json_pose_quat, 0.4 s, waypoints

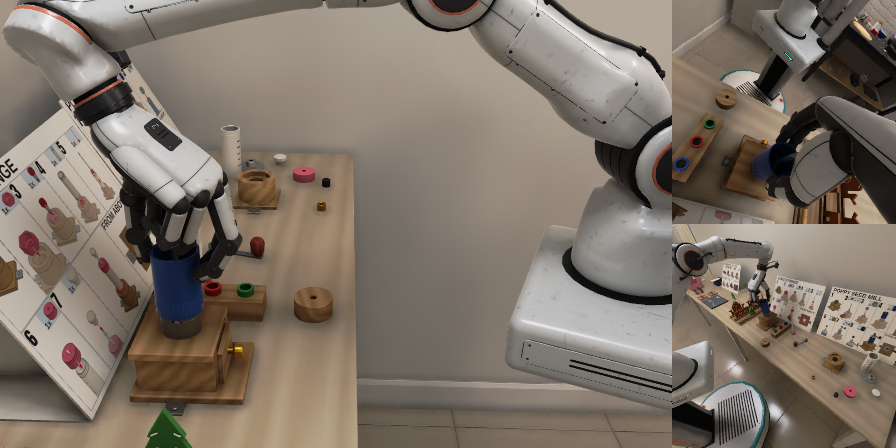R 577 311 183, 14 2 -99, -96 -23 -14, 52, tips 21 30 177, 34 104 178, 9 103 178, -15 61 79, -31 60 72. Base. Camera 105 914 606, 35 -82 -45, -91 -40 2
{"arm": {"position": [0.577, 0.311, 0.183], "rotation": [0.050, -0.783, 0.618, -0.049], "gripper": 0.052, "thumb": [0.021, 0.030, 0.177], "index": [0.034, 0.104, 0.178], "middle": [0.009, 0.103, 0.178], "ring": [-0.015, 0.061, 0.079], "little": [-0.031, 0.060, 0.072]}, "base": [0.000, 0.000, 0.000]}

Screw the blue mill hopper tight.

{"arm": {"rotation": [0.048, -0.687, 0.724, -0.052], "gripper": 0.037, "thumb": [0.023, 0.047, 0.173], "index": [0.032, 0.096, 0.176], "middle": [0.009, 0.094, 0.175], "ring": [-0.015, 0.062, 0.079]}}
